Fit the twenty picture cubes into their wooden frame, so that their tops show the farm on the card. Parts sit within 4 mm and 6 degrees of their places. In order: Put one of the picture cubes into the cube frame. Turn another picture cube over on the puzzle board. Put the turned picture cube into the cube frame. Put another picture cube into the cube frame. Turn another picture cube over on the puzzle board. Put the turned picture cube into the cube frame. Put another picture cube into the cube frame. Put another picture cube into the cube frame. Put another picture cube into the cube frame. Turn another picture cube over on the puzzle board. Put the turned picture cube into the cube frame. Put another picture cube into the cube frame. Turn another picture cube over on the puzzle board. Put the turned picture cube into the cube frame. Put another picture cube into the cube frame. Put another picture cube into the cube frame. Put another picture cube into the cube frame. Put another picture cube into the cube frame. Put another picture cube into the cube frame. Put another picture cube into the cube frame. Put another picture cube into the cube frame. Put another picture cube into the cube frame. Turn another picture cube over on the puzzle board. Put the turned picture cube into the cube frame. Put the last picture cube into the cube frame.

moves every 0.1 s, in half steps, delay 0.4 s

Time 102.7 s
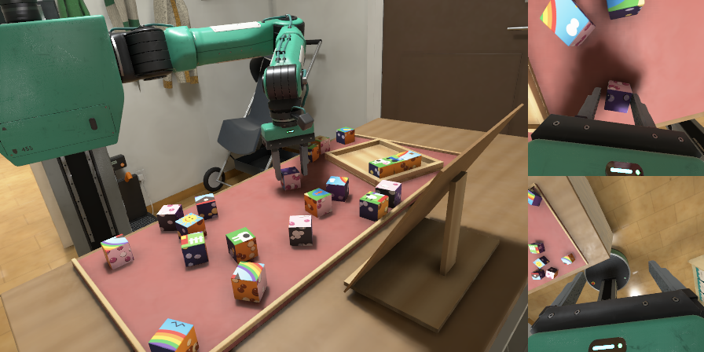C524 R376518346500600500412500453110e285484346 L508589445500600499403500477052e515517536

hold
L499496502
L499480502
L498458501
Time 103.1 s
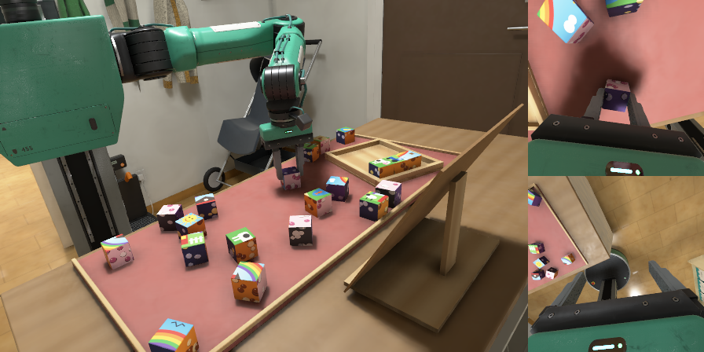C524 R376518345500600500412500453110e285485346 L507589445500600500403500477039e515517536

L498440501
L498434501498500499500
L498448499489500497500
L498468494475500492500
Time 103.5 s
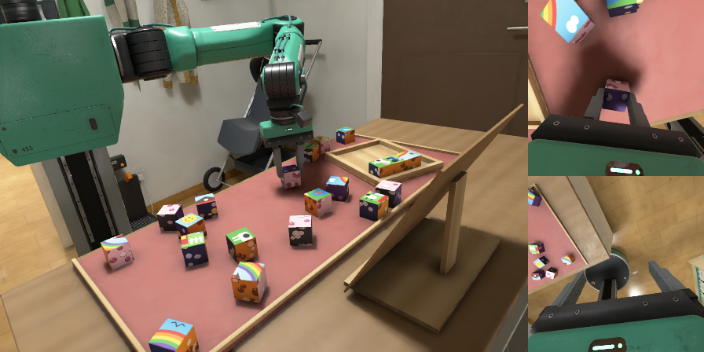C524 R376518345500600500412500453110e286485346 L508584445500600500403500477039e515517537

L501486489451500488500e453532579
L502494485430502486500e426552609
L502494483419502485500
L500490485421502482500
